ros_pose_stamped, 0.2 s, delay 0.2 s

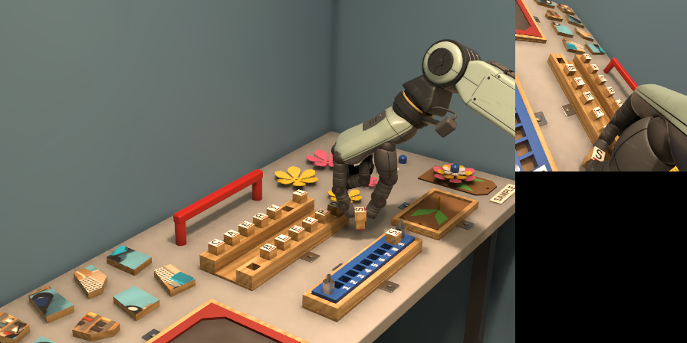R 575 94 57, 0 0 -100, 72 69 0, 4, tips 20 40 148, 21 72 150, 8 54 76, -13 51 68. Camera -258 982 670, 71 -57 -41, -63 -77 0
pose: {position: {x: 0.5745, y: 0.0942, z: 0.0574}, orientation: {x: 0.391, y: 0.920, z: -0.002, w: 0.001}}
gripper: {position: 0.0036}
thumb: {thumb_x: 0.0196, thumb_y: 0.0404, thumb_z: 0.1483}
index: {index_x: 0.0211, index_y: 0.0725, index_z: 0.1500}
middle: {middle_x: 0.0083, middle_y: 0.0537, middle_z: 0.0760}
ring: {ring_x: -0.0134, ring_y: 0.0509, ring_z: 0.0679}

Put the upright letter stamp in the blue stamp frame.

pose: {position: {x: 0.5585, y: 0.0987, z: 0.0878}, orientation: {x: 0.483, y: 0.876, z: 0.002, w: 0.001}}
gripper: {position: 0.0001}
thumb: {thumb_x: 0.0203, thumb_y: 0.0493, thumb_z: 0.1460}
index: {index_x: 0.0221, index_y: 0.0634, index_z: 0.1474}
middle: {middle_x: 0.0083, middle_y: 0.0537, middle_z: 0.0759}
ring: {ring_x: -0.0134, ring_y: 0.0509, ring_z: 0.0678}
